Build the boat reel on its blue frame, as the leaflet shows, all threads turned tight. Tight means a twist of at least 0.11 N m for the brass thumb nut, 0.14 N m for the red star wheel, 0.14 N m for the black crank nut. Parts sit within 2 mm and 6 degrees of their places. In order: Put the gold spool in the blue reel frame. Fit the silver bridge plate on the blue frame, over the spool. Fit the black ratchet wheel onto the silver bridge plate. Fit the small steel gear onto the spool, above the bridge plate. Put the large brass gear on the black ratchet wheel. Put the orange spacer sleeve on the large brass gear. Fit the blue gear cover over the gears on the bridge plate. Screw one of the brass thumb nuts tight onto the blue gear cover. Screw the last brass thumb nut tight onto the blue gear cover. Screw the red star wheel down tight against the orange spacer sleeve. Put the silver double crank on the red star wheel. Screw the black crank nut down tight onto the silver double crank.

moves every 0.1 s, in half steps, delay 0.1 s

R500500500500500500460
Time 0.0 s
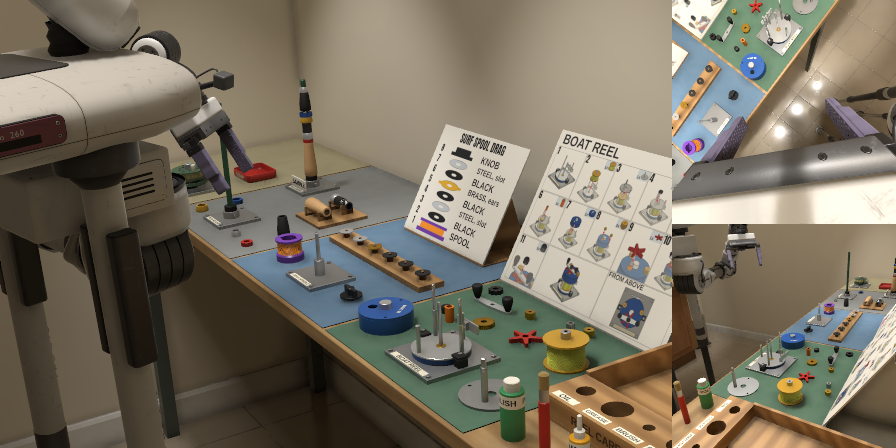C519 R453617655546588488476500403110e362629667

R516506496500498500460e491484493
R539514490499496498460e490468491
R568524481499494498460e507462508
R592534472500494496460e532464529
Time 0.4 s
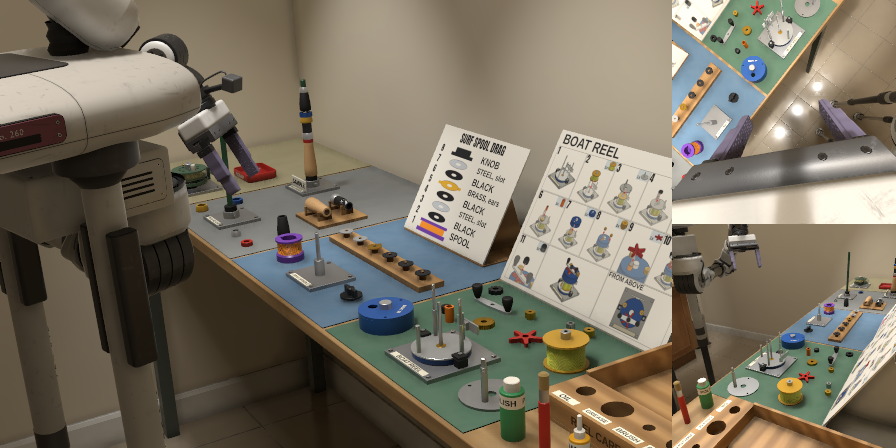C519 R458619653547588489478500403086e361626666

R608540469500492494460e549460540
R612540467500492494500
R612540467500492494500
R613542467500492494500
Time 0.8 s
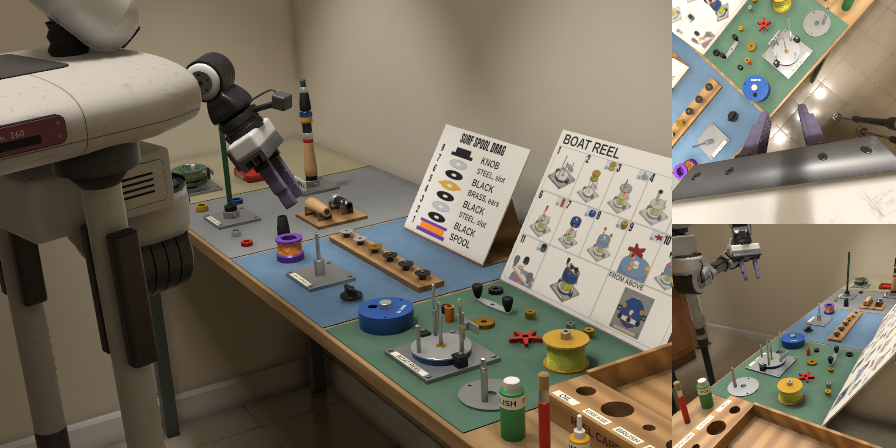C519 R482627647550586492483500401039e374614676

R614542468500490494500
R612542469500490494500
R612542467500490494500e611460540
R612542467499492492500e618472535
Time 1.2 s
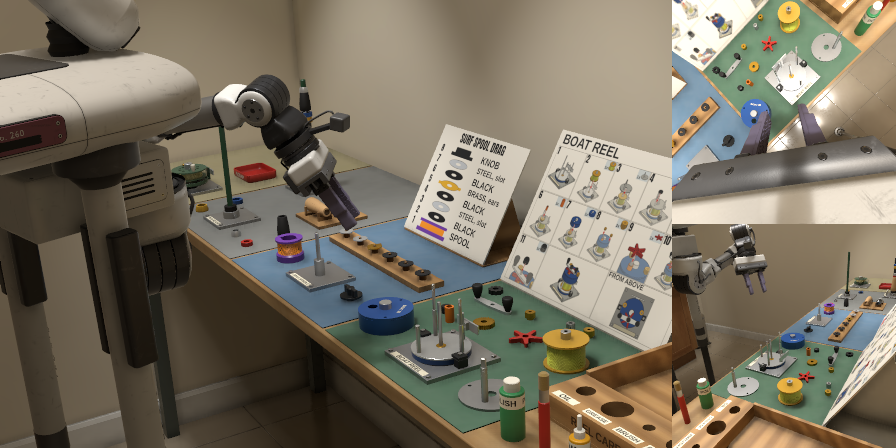C519 R501635641553585494489500401039e388606682

R612542469499492492500e625474526
R612542469500490494500
R612542467500490494500
R612544467500490494500
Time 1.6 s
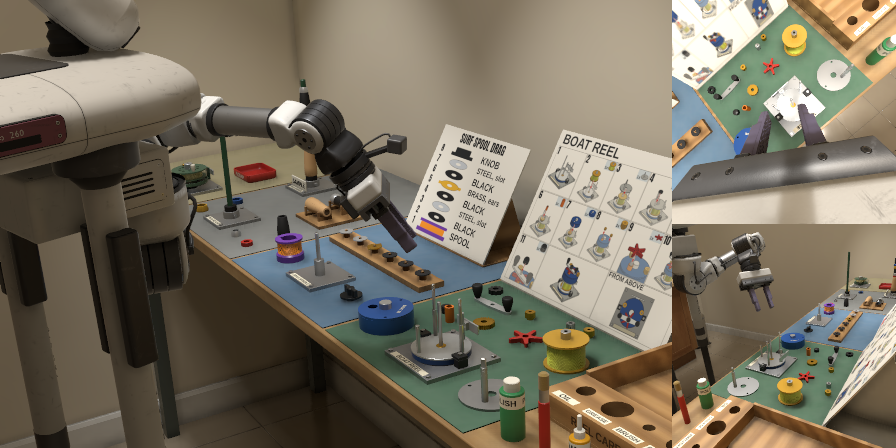C519 R526645634556583497496500400039e419598687

R610546470500490494500
R610546470502490493500
R610546470502492493500
R610546468500492494500
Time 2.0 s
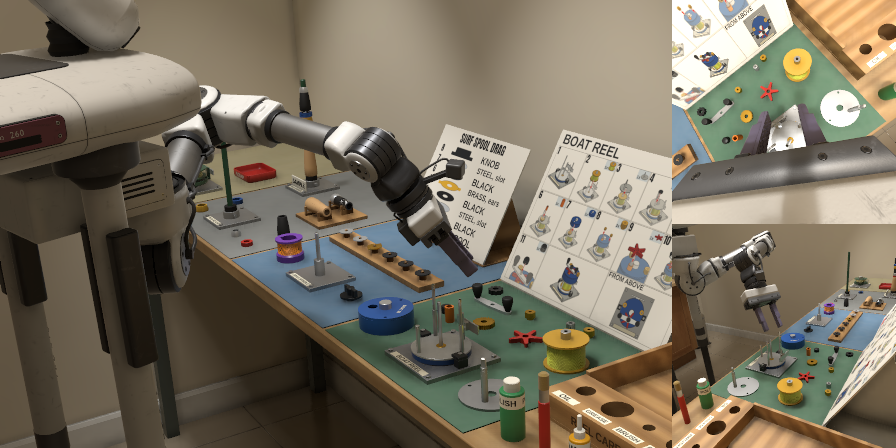C519 R545653629559581501502500400039e438597686

R610550468500490494500
R609552471500490494500
R600554471502492493500
R589552476502492495500
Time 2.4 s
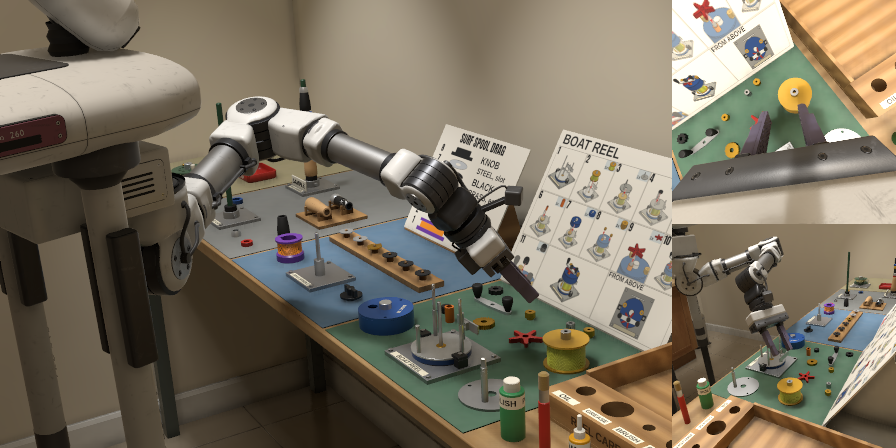C519 R566662623562579504508499400039e461603681

R566548482500494496500
R541544489
R518534496499496498500
R508518497
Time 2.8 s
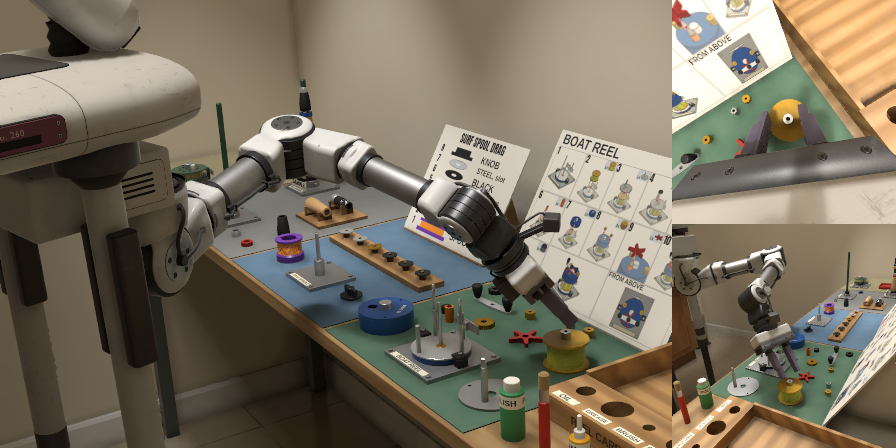C519 R578673620563577507511499401039e475611676

hold
hold
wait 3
R500508500
R498516501
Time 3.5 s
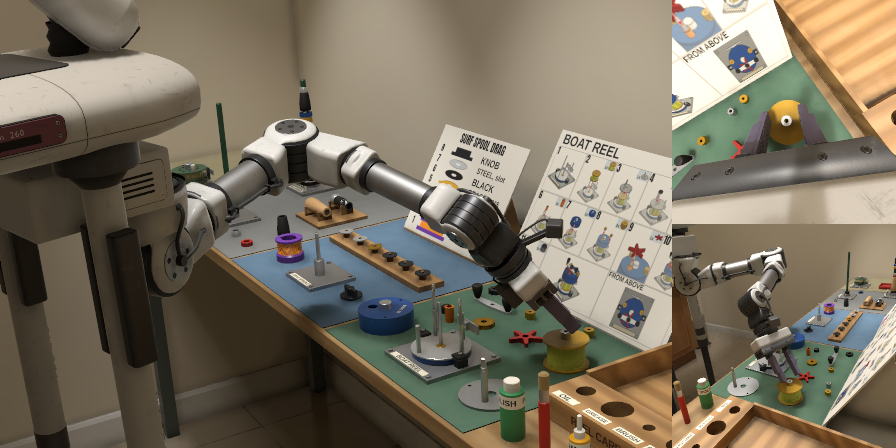C519 R578673620563577507512499401039e476612675

R497522499
R499520498
R500514500
hold
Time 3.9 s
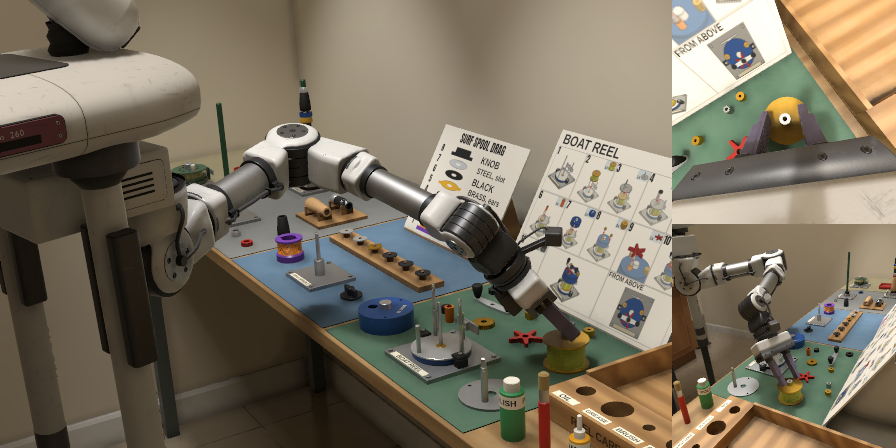C519 R578677619563577507512499401039e476614676

hold
R500500500498502501461
hold
R500500500500500500500
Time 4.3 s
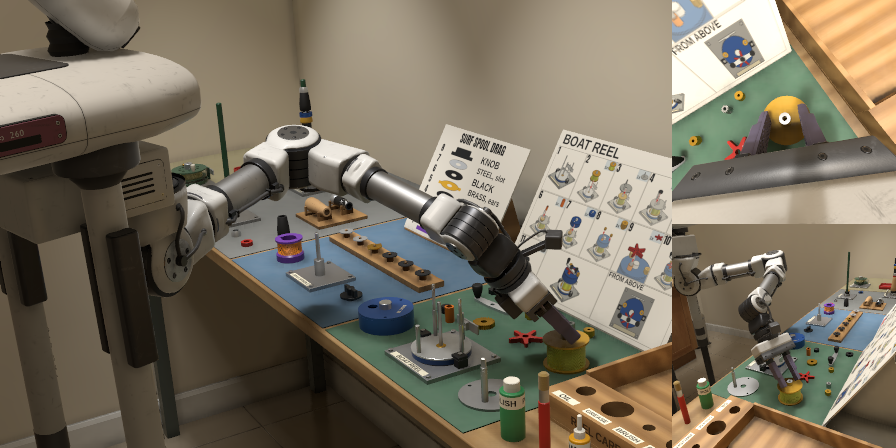C519 R578677620563577507512499401039e476614676

hold
hold
hold
hold
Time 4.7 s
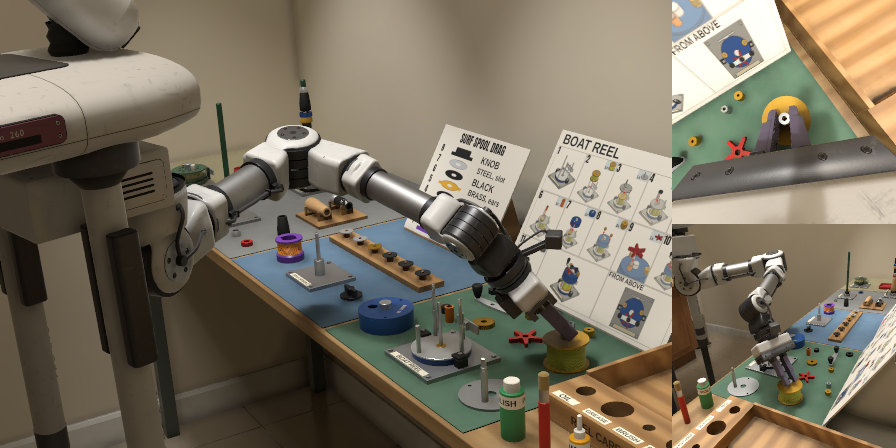C519 R578677620563577507512499401015e476614676

hold
R496474501500494500500e499476496
R491448505500488500500
R474420510499478498500
R452410515499470498500
R433408521500466500500
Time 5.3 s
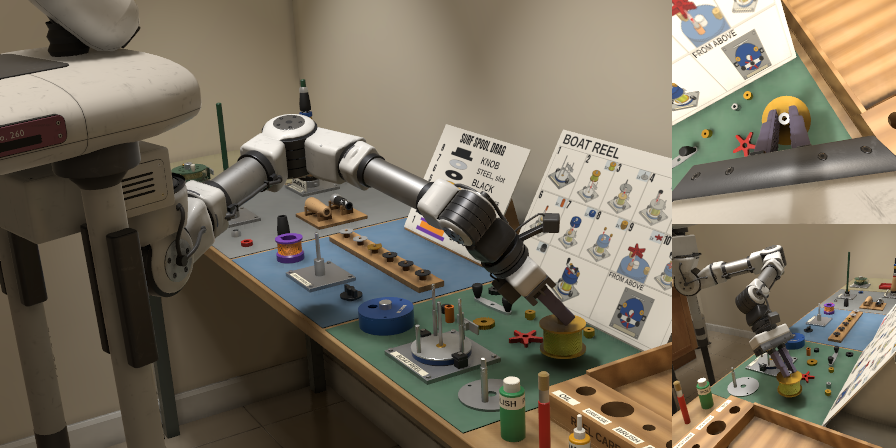C519 R576669621563577511519499402015e475608675

R422416525501464502500e462454508
R410426529500464500500e457476516
R404436529500462500500e456482519
R398444529500462500500e459498522
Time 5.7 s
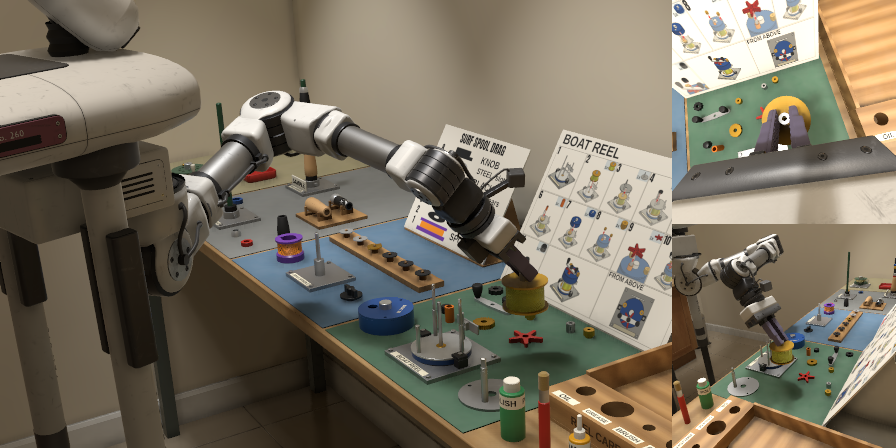C519 R561652625558577526542499409015e467600677

R396454530501464502500e458498520
R402472530500468500500
R412490526500470500500
R432512519500474500500
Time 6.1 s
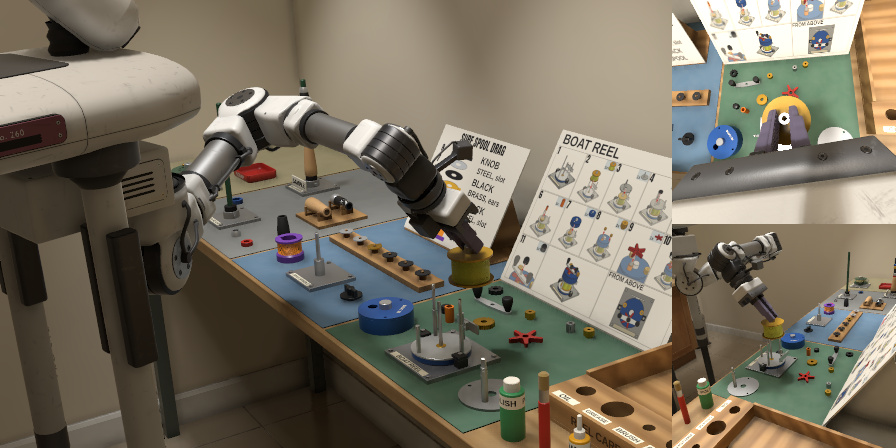C519 R541643631550577539562499422015e458598681

R455530512501480502500
R479542508501488502500
R492540503
R497526499
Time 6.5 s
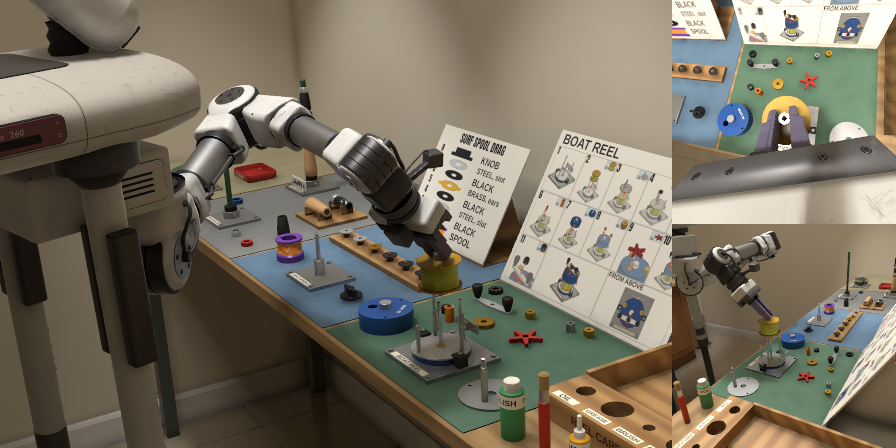C519 R531648634544577546572500431015e455598682

hold
hold
R500500500
hold
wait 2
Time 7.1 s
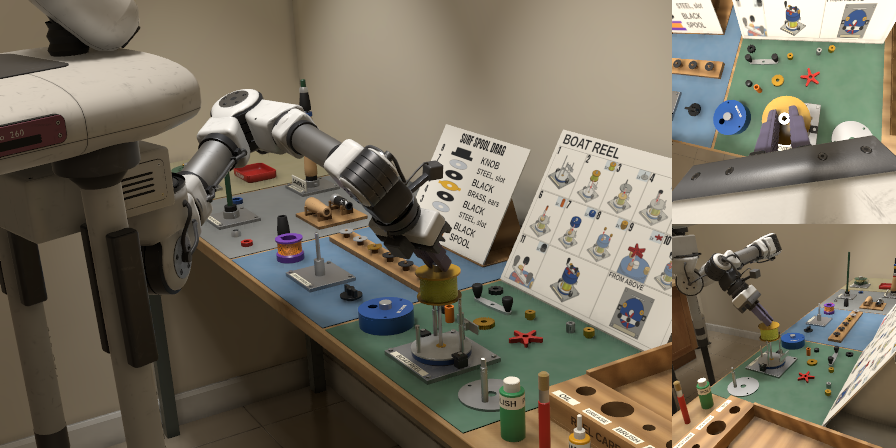C519 R531651634544577546573500431015e456599682

R498506501
R498514501
R498518501
R500518500
R500528500
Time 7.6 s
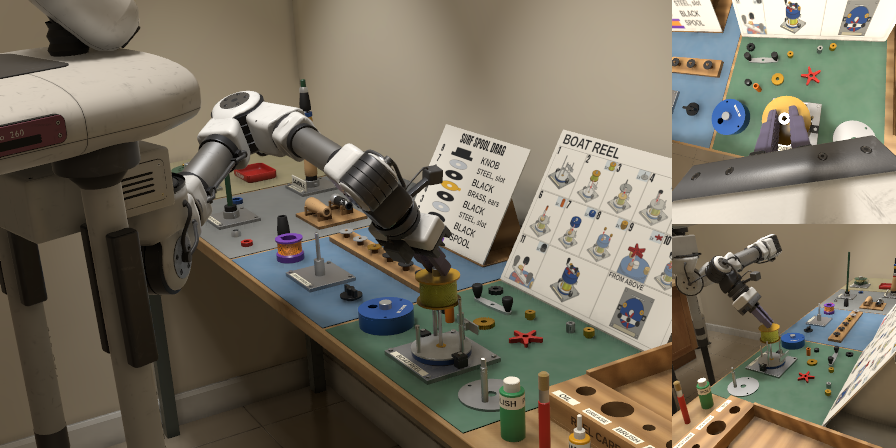C519 R530654634544577546573500431015e456600683

R500540500
R500550500
R500554500
R500554500
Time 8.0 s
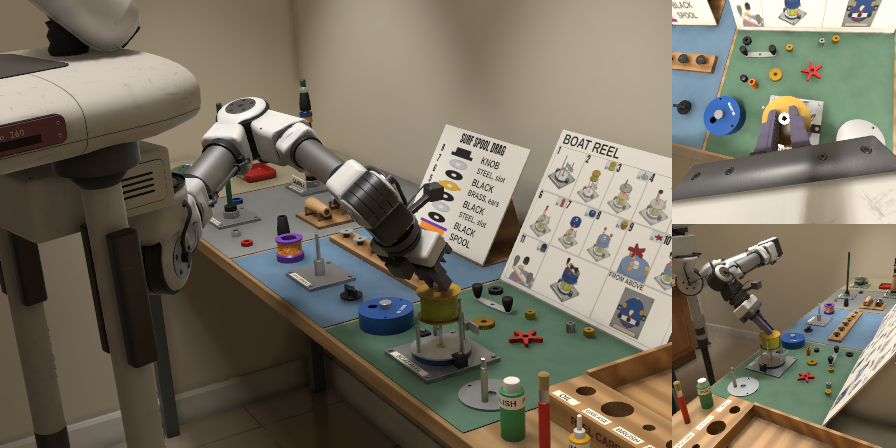C519 R530662634544577546573500431015e458605683

R500550500
R500538500
R500524500
R500510500
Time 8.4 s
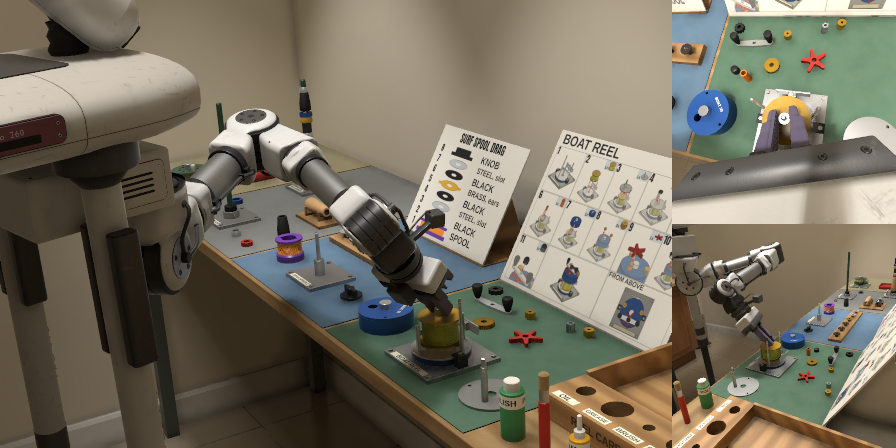C519 R530671634544577546573500432015e460608683

hold
hold
R500502500500500500511
hold
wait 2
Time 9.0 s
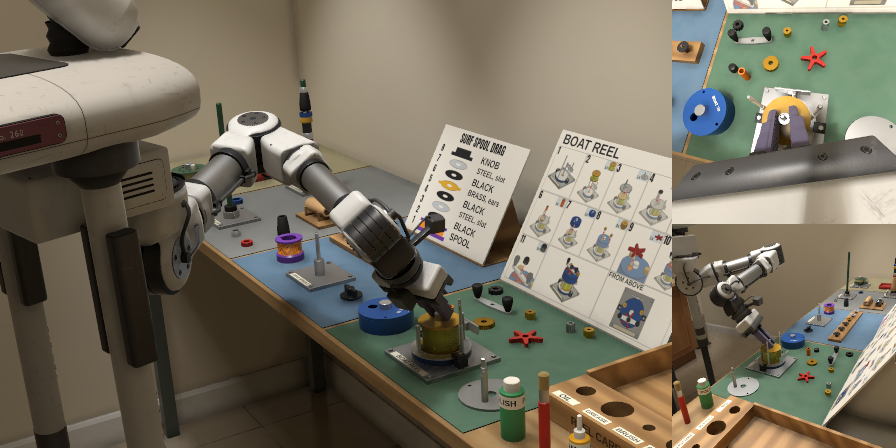C519 R530672634544577546573500431015e460609683

hold
hold
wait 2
R500474500
R499450498500500500506
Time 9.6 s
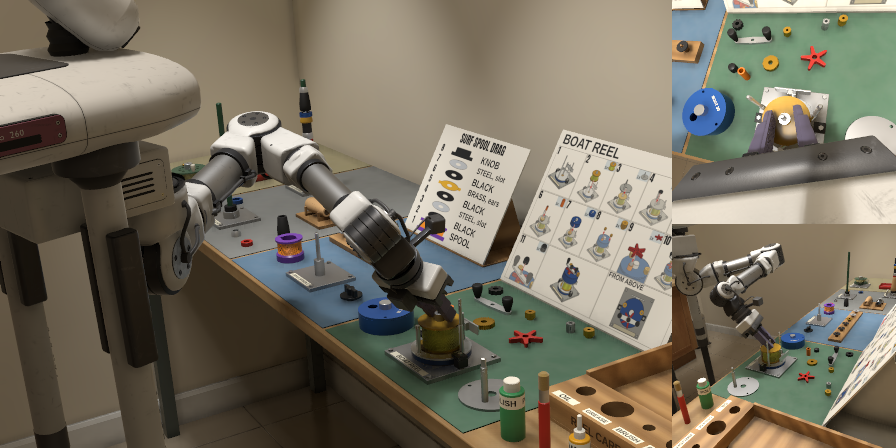C519 R530672634544577546573500431026e460608683

R502434493500504500500
R505440485500510500500
R514454463500520500500
R521472437498526501500
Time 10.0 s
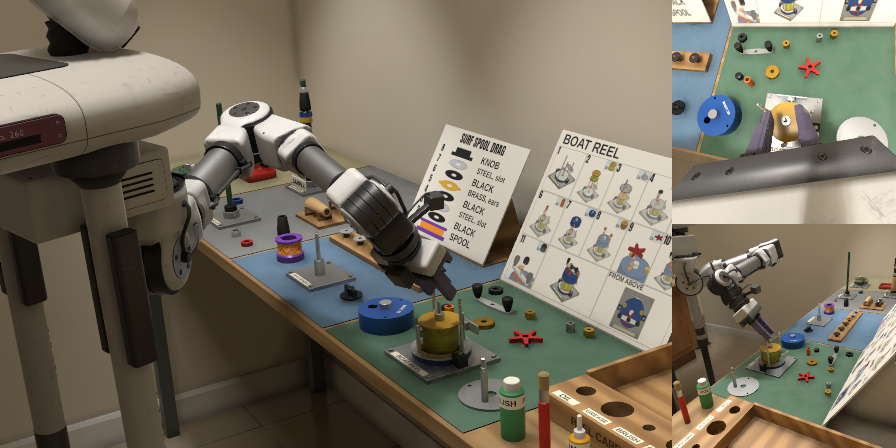C519 R531660632546577544570500428032e458603683

R529490410499534503500
R533504398499538503500
R533516392498540501500
R531524393498540501500
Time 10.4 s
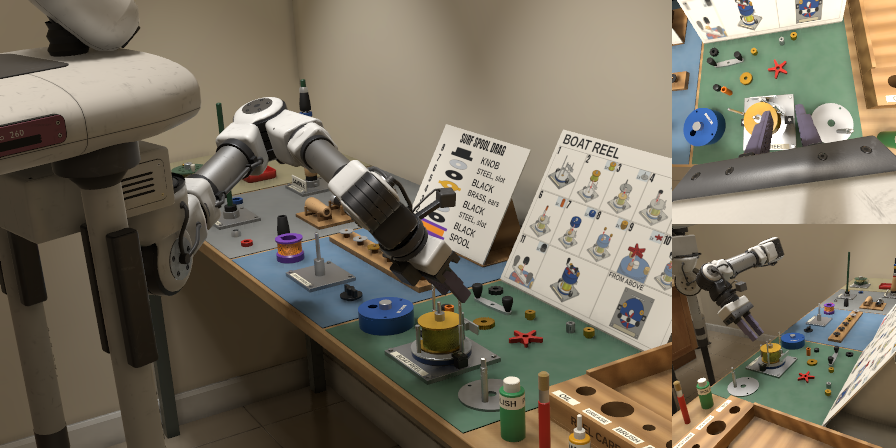C519 R537659614553578532551500414032e470604677

R528532402498538501500
R526536414498536501500
R517538442498526501500
R509536467500516500500
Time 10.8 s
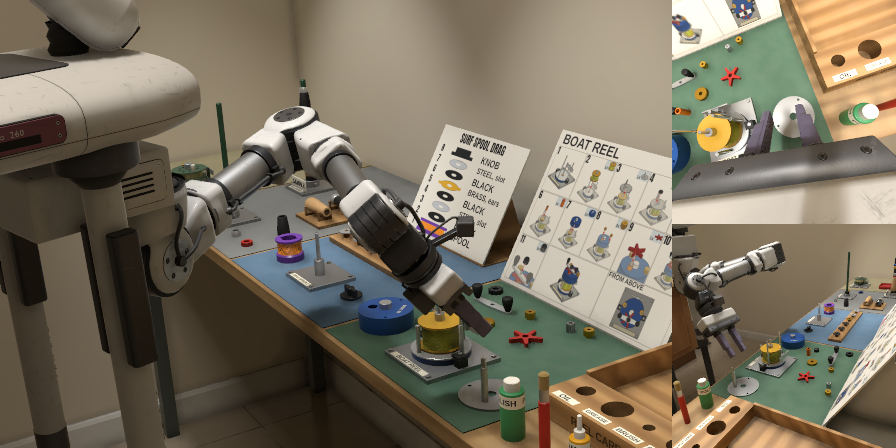C519 R541664598559579518530499405032e479607672

R502526489500508500500
hold
hold
R500500500
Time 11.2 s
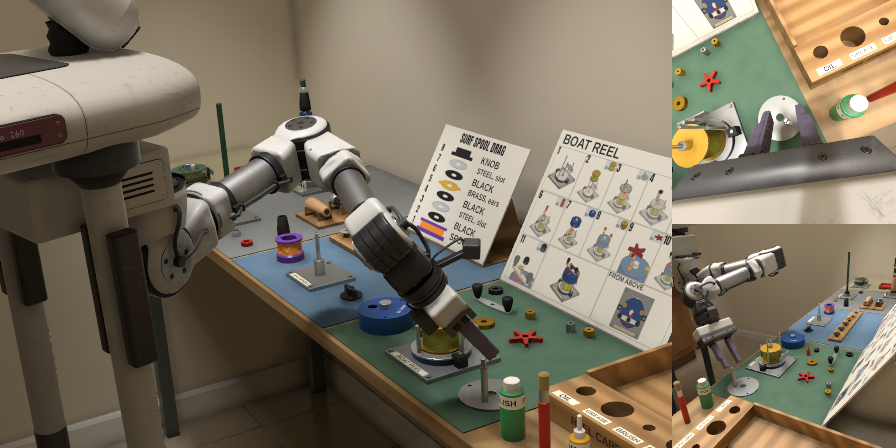C519 R543669593560579513523499403032e481610671

hold
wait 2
R500514500
R500530500
R500542500
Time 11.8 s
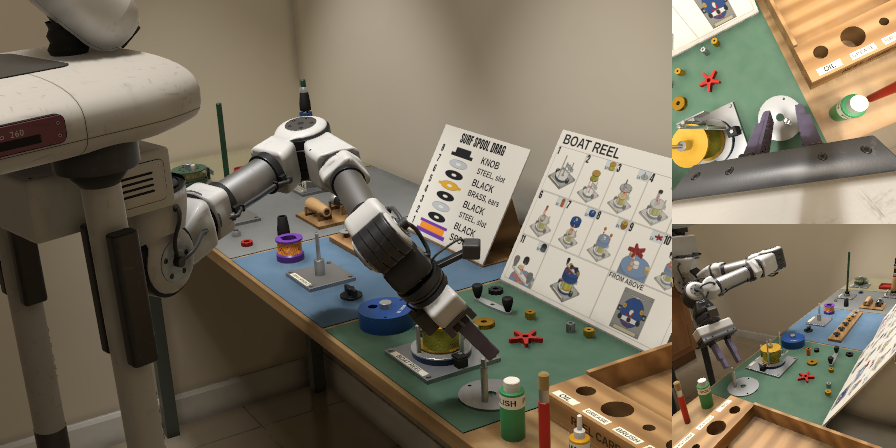C519 R543670593560579513523499403032e481610671

R498544501
R498538501
R500528500
R500514500
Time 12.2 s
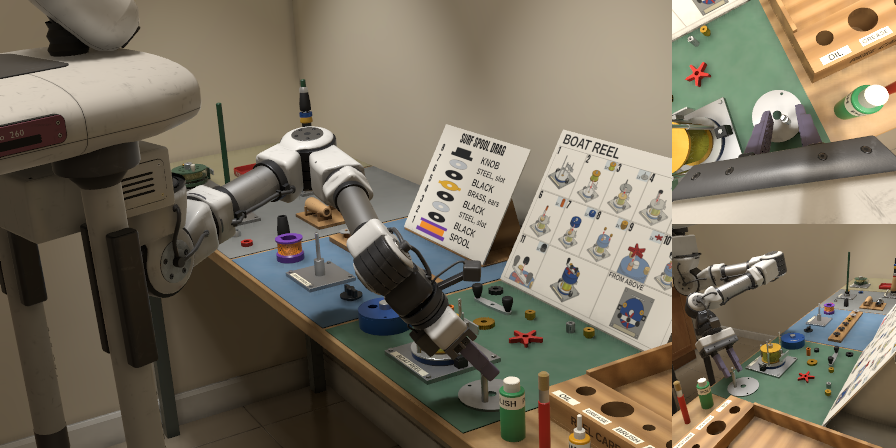C519 R542678593560579513523499403032e483615671

R500506500
hold
R500500500501500502468
hold
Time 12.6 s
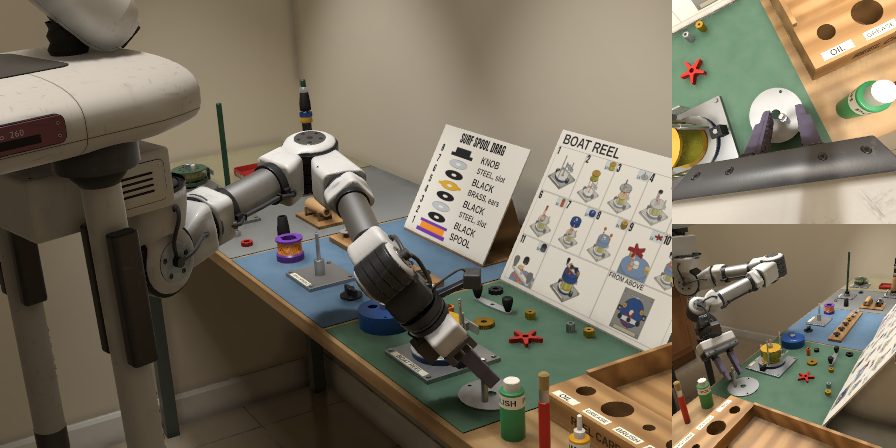C519 R543680593560579513523499403032e483616670

hold
hold
hold
hold
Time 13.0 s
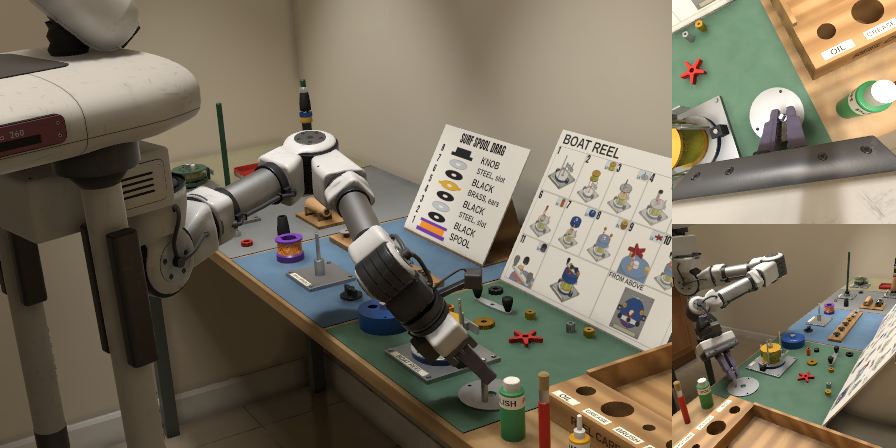C519 R543680593559579514523499403009e483616670

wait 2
R500474500500504500500e491478503
R499446503500510500500
R495416510499520498500
R489402521500528500500
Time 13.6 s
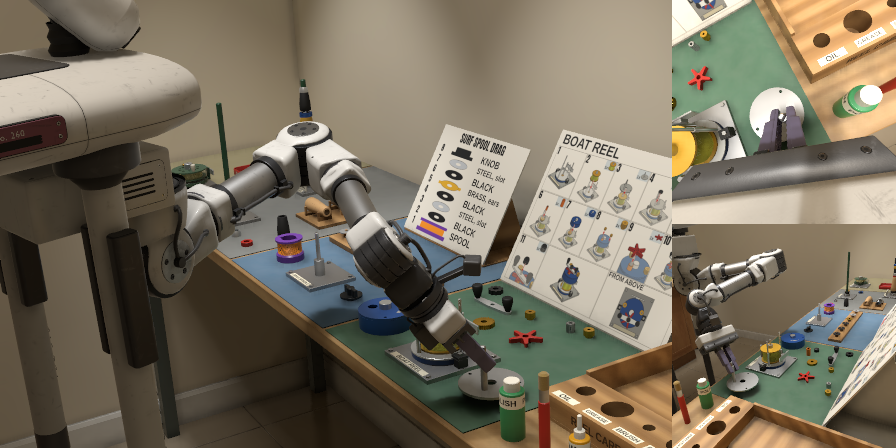C519 R542674594560580511519499402009e481612671

R483398540500532500500
R475404554500532500500
R467420572499532498500
R462436582500534500500
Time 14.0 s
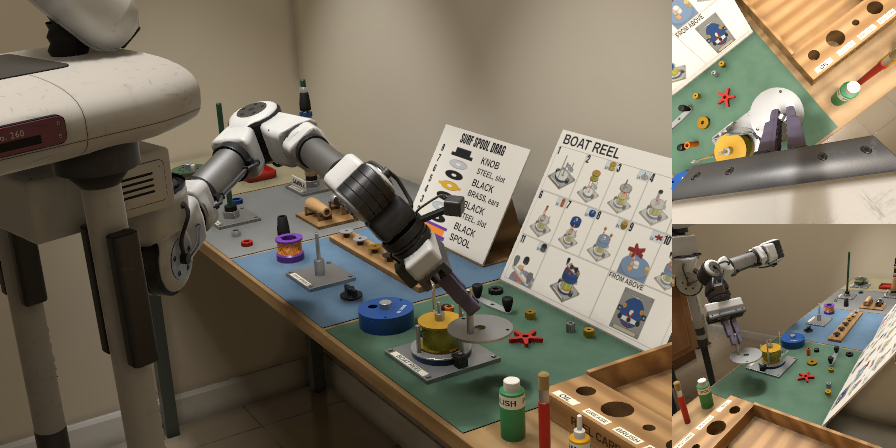C519 R538654602561579497497499400009e463604681

R457456593500534500500
R457472597500534500500
R459490590500530500500
R465506577500526500500
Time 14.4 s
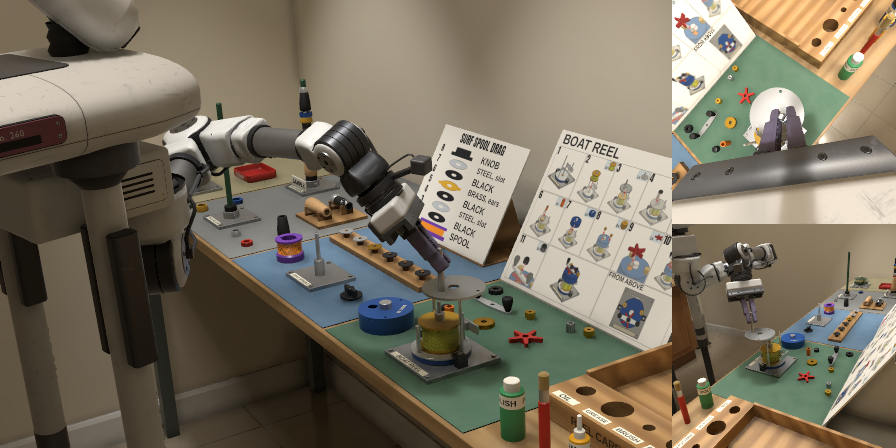C519 R530646620559579483474499403009e433611691

R476522551500518500500
R487530528500512500500
R495522508
R499510503
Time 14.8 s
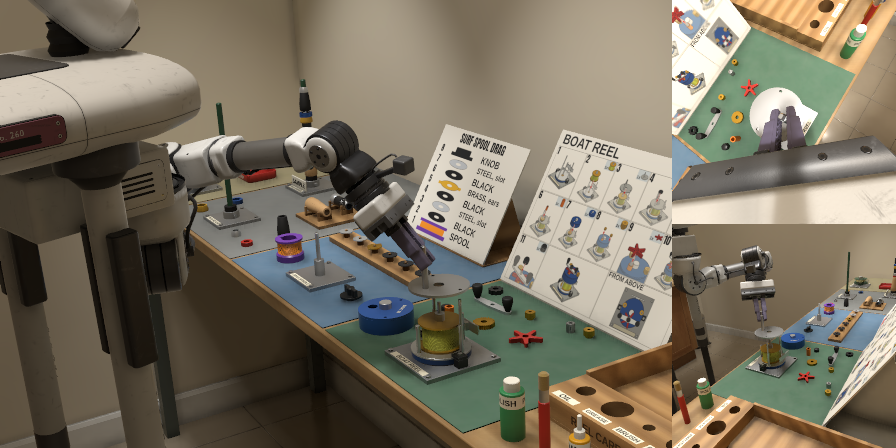C519 R526650629557578476463498407009e418622692

hold
R500500500
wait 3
R500506500502500499500
R500512500504502499500
